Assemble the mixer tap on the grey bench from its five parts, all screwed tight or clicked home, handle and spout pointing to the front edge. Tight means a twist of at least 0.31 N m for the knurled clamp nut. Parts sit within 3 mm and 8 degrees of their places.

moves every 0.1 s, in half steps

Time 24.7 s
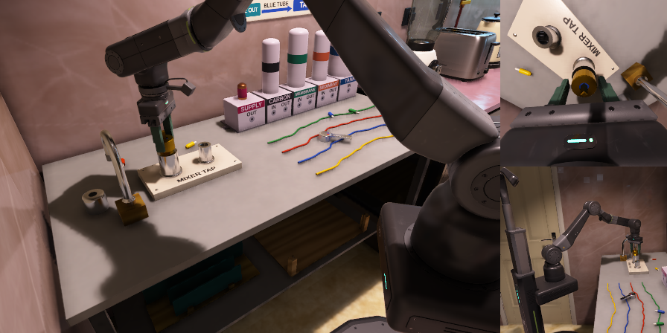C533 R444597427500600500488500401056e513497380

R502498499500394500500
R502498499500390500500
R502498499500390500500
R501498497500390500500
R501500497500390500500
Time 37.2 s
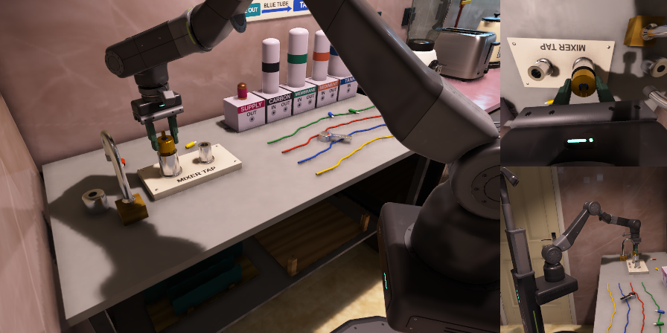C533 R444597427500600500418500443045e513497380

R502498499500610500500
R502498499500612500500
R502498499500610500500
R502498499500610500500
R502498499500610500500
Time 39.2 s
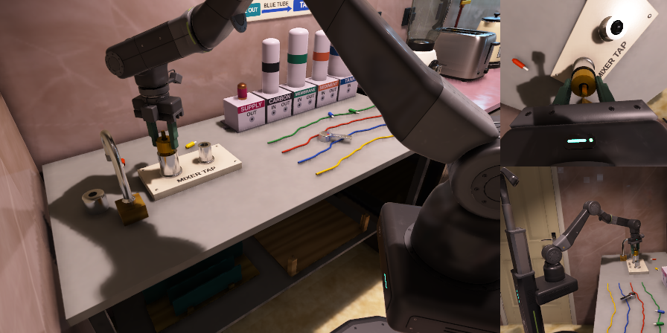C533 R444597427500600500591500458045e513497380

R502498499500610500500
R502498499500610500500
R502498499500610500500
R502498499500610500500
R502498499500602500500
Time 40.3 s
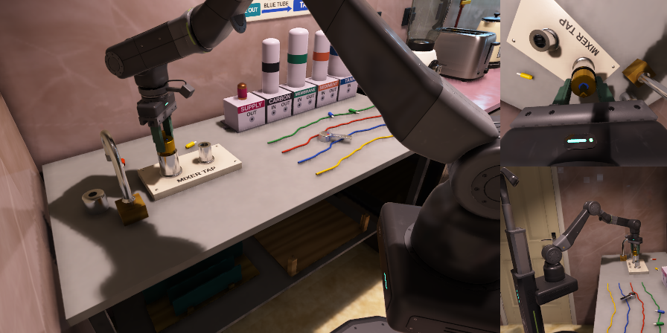C533 R444597427500600500481500402045e513498380

hold
hold
hold
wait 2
R502498499500492500500
R502498499500458500500
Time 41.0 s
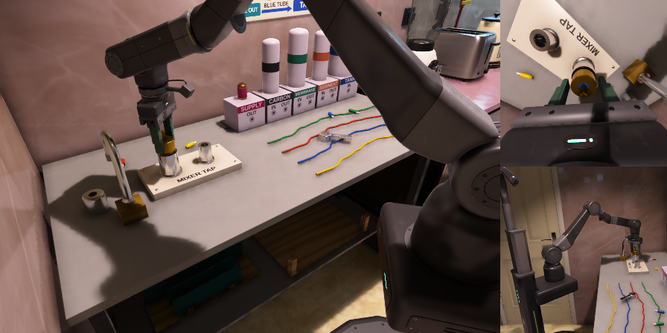C533 R444597427500600500481500402056e512498380

R502498499500422500500
R502498499500404500500
R503498498500400500500
R503498498500400500500
R502498499500400500500
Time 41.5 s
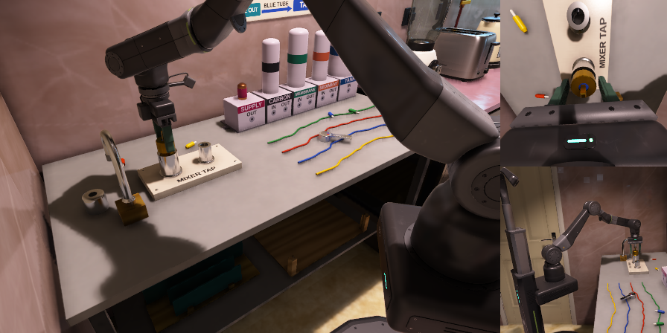C533 R444597427500600500563500422056e513497380

R502500499500400500500
R502500499500400500500
R502498499500400500500
R502498499500400500500
R502498499500400500500
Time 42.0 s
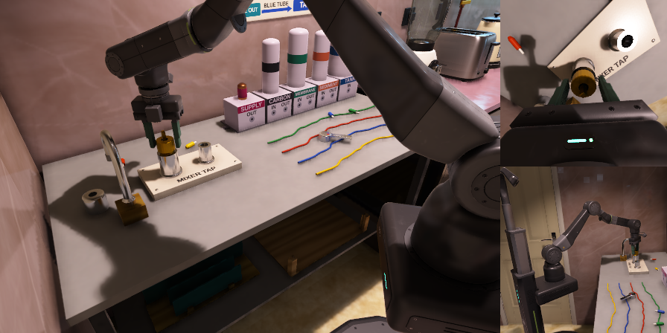C533 R444597427500600500600500506056e513497380

R502498499500400500500
R502498499500400500500
R502498499500402500500
R502498499500402500500
R501498497500400500500
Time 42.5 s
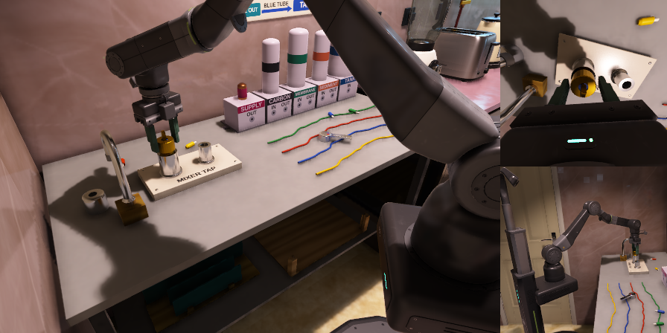C533 R444597427500600500562500579056e513497380

R501498497500400500500
R502498499500400500500
R502498499500400500500
R502498499500408500500
R502498499500442500500
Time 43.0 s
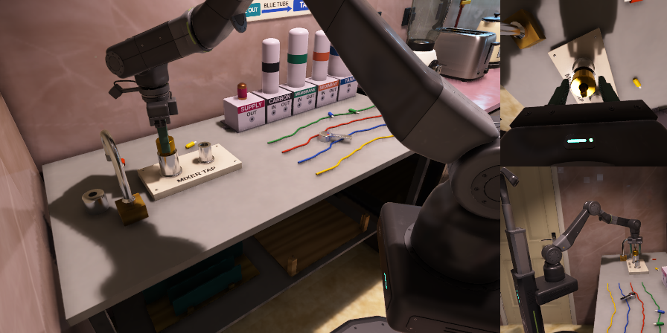C533 R444597427500600500465500594056e513497380

hold
hold
hold
R502500499500500500482
hold
hold
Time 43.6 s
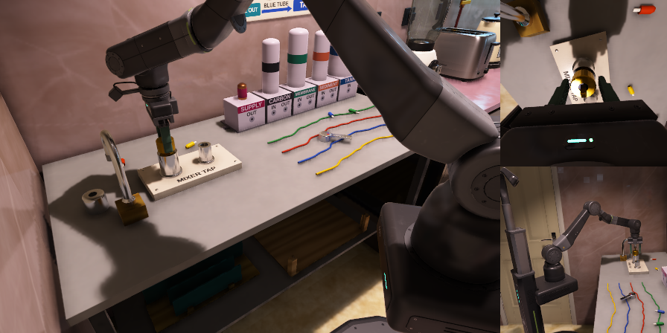C533 R444597427500600500457500590056e513498380

hold
hold
hold
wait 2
R502498499502524499490
R502498499502570499500
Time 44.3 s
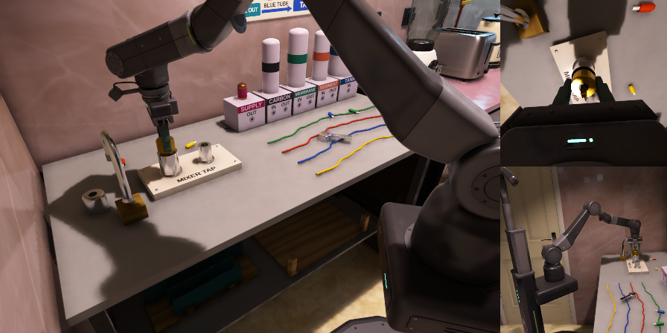C533 R444597427500600500463501593045e512498380

R502498499500596500500
R502498499501596502500
R502498499500584500500
R502498499502572499500
R502498499502554499500
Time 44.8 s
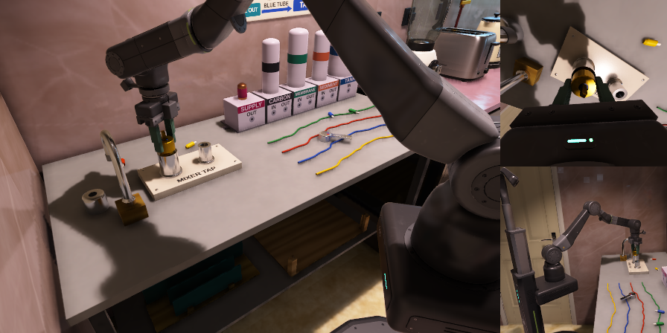C533 R444597427500600499543501590045e513498380

R502498499502534499500
R502498499502522499500
R502498499502518499500
R502498499502518499500
R502498499502518499500
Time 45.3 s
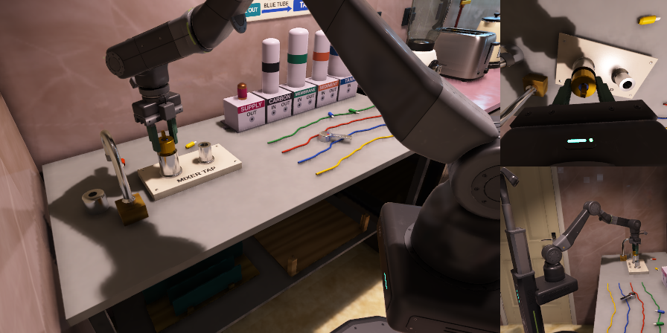C533 R444597427500600499562501579045e513498380

R502498499502516499500
R502498499502516499500
R502498499502518499500
R502498499502518499500
R502498499502518499500
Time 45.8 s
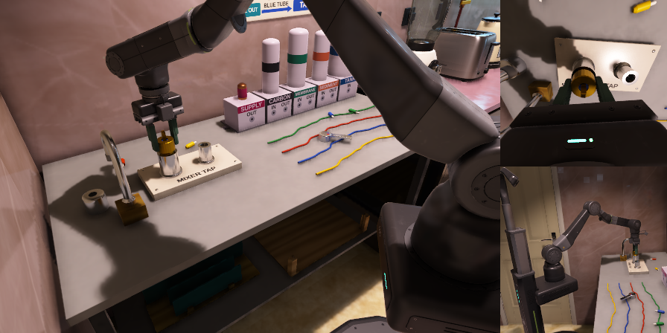C533 R444597427500600499575501566045e513498380

R502498499502518499500
R502496499502518499500
R502496499502516499500
R502496499502516499500
R502496499502518499500
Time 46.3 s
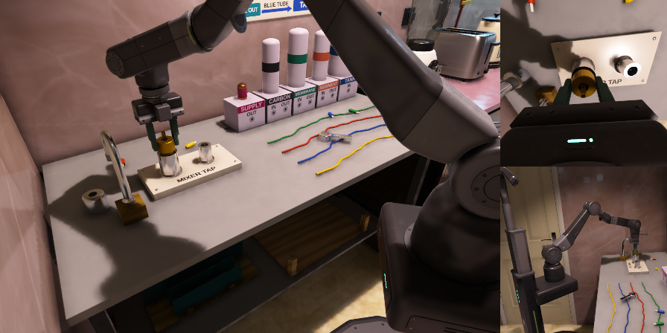C533 R444597427500600499585501553045e513497380

R502496499502518499500
R502496499502518499500
R502496499502526499500
R502496499502540499500
R502496499502548499500
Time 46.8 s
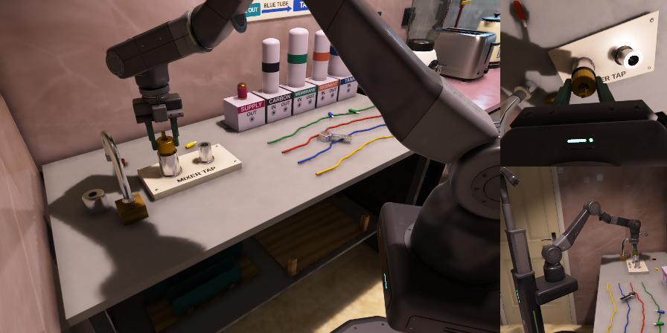C533 R444597427500600499595500530045e513497380

R502496499502552499500
R502496499502552499500
R502496499502552499500
R502498499500480500500
hold
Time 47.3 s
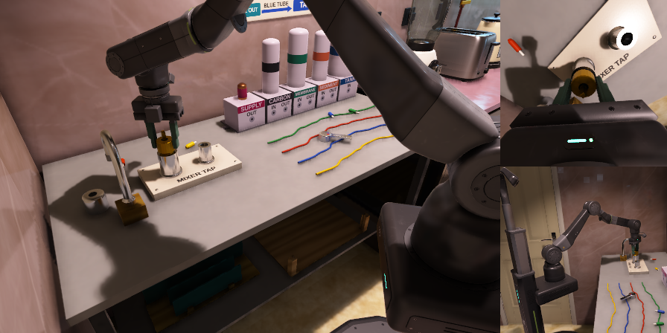C533 R444597427500600500600500503045e513497380

hold
hold
hold
R502498499500512500500
R502498499500524500500
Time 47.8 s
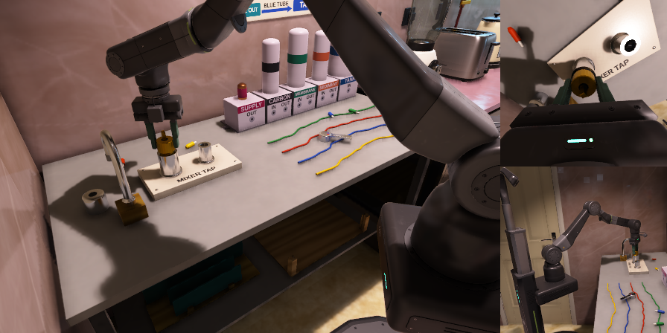C533 R444597427500600500600500504045e513497380

R502498499500530500500
R502498499500528500500
R502498499500516500500
hold
hold
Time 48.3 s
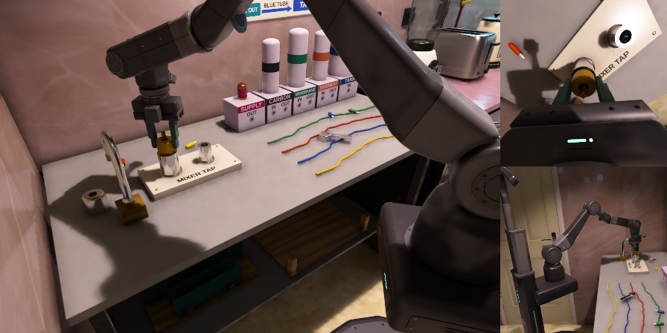C533 R444597427500600499599500488045e513497380

R502498499500514500500
R502498499500526500500
R502498499500518500500
hold
hold
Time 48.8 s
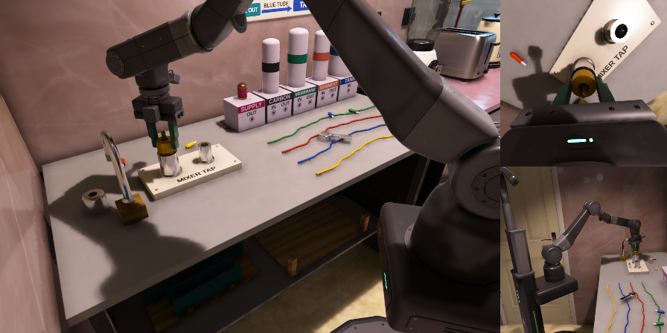C533 R444597427500600499597500476045e513497380

R502498499500514500500
R502498499500526500500
R502498499500518500500
R502498499500508500500
hold
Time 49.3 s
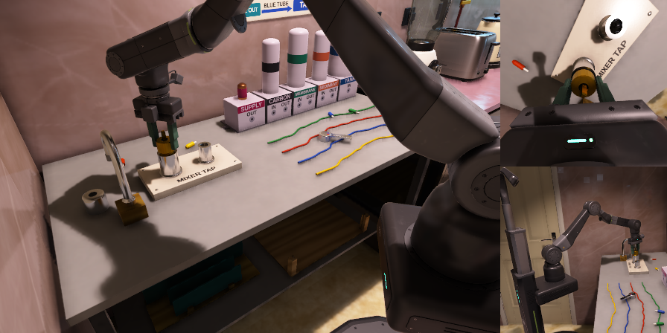C533 R444597427500600499594500466045e513497380

hold
R502498499500502500515
R502498499500500500500
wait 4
R502498499500500500478
hold
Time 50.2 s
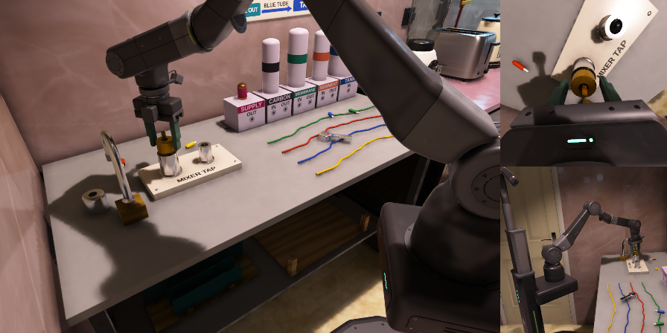C533 R444597427500600499594500465060e513498380

hold
hold
hold
hold
R501498497500504500500
R501498497500514500490
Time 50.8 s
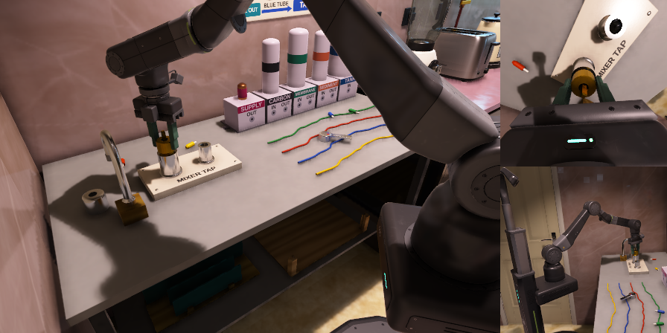C533 R444597427500600499593500464045e513498380

R501498497500522500500
R502498499500526500500
R502498499500522500500
hold
hold
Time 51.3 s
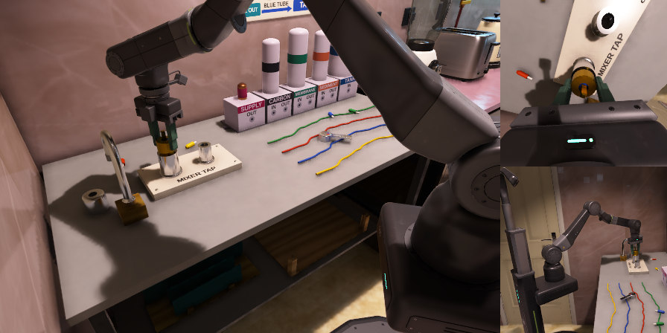C533 R444597427500600499587500451045e513498380

R502498499500516500500
R502498499500528500500
R502498499500524500500
hold
hold
R502498499500502500515
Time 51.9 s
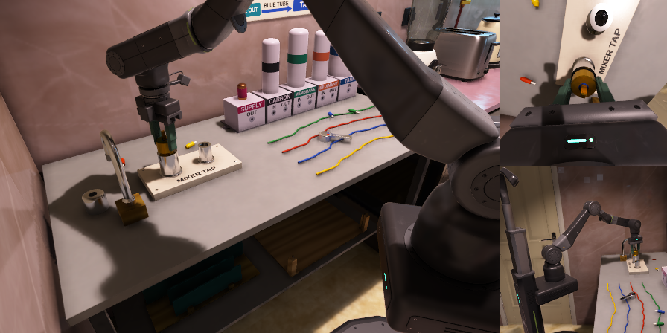C533 R444597427500600499581500442044e513498380

R502498499500500500500
hold
hold
hold
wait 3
R502480499500500500495
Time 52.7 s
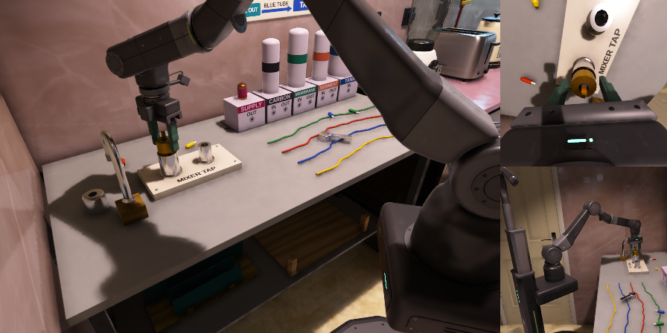C533 R444597427500600499581500442060e513498380

R502458499
R502436499
R501424494500494500500
R494422480500474500500
R485424462500452500500
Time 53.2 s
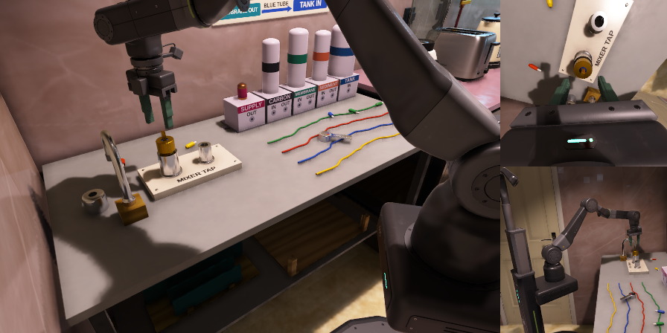C533 R443579424500600499588500453055e517492377

R478432443500438500500
R472440433500434500500
R469450425502432499500
R466456420500432500500
R465466415500432500500
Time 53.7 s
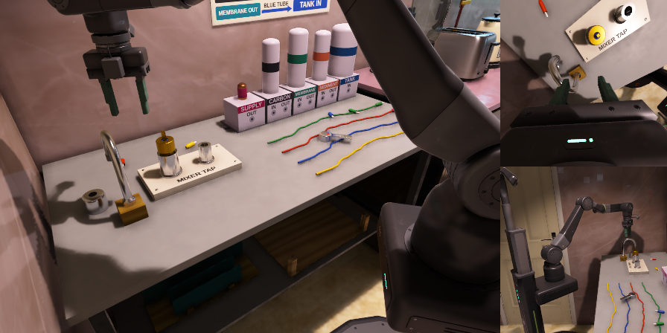C533 R434565405500600499599500515055e517488367

R466480417500434500500
R471500428500442500500
R478518447500454500500
R489528471498472501500
R498530489498488501500
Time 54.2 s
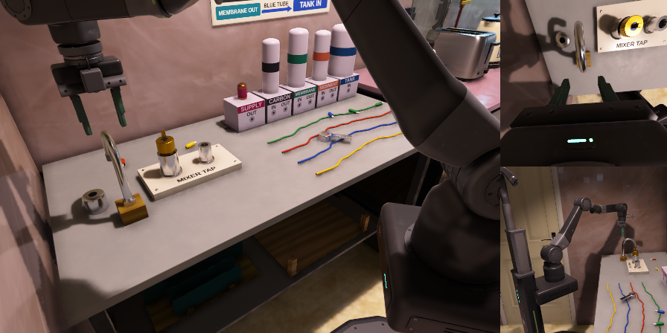C533 R428568391500600500584500554055e513490360

R502518499501496502500
R502504499
hold
hold
R503516501
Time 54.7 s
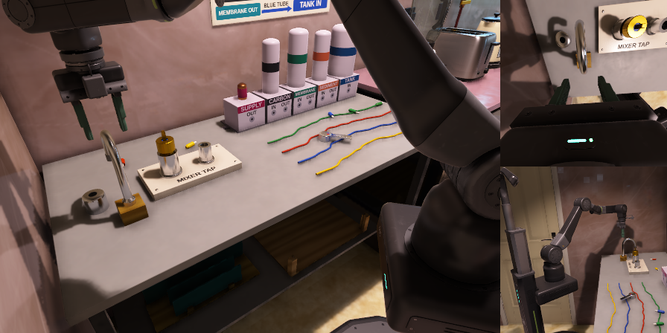C533 R428569391500600500583500555055e513490359

R503534501
R503544501
R500544500
R502544499
R502546499
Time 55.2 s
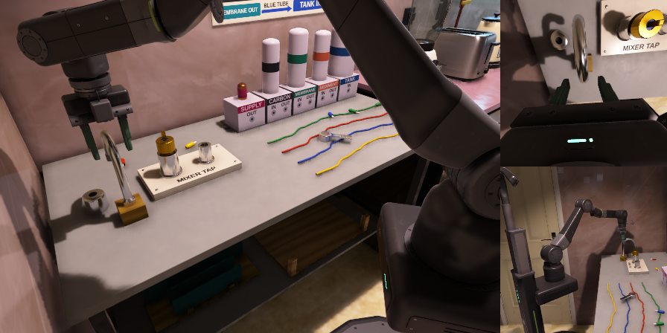C533 R428582391500600500583500555055e511493360

R503546501500498500500
R503544501
R503538501
R502532499
R502516499498500501500
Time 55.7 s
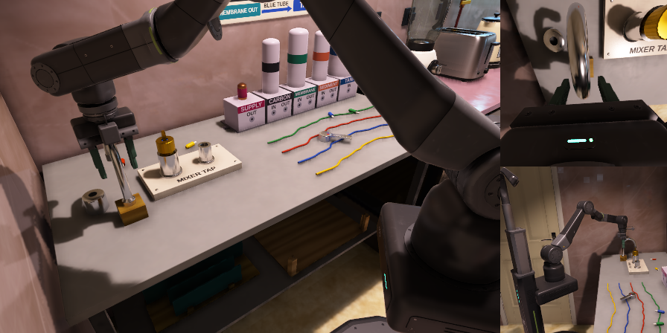C533 R428593391500600500583500556055e507497360

R500504500
hold
hold
R503498501500500500460
R503498501500500500460
R502498499500500500460
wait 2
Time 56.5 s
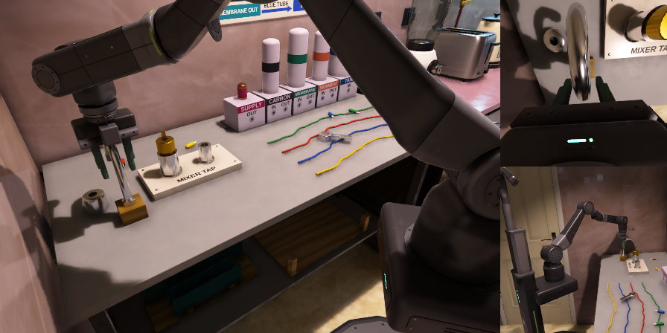C533 R428593391500600500583500556046e507497361

R503498501500500500465
hold
hold
hold
hold
R502494499
